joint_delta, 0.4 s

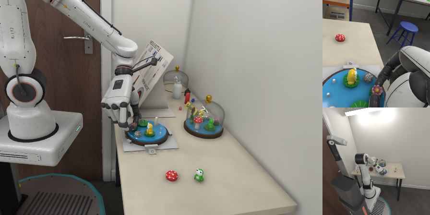R joints -20 -7 136 -64 80 133, 441 -29 810, 32 -5 -95, -28 -96 -4, 7, tips 24 46 154, 26 84 156, 9 64 89, -15 61 80, -31 59 72. Torso joints 336. Base. Camera 520 -749 1233, 2 91 -42, 100 3 9

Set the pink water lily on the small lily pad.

R500500500501500500502t500499500i500501500m500500500r500500500l501500500 B500500500
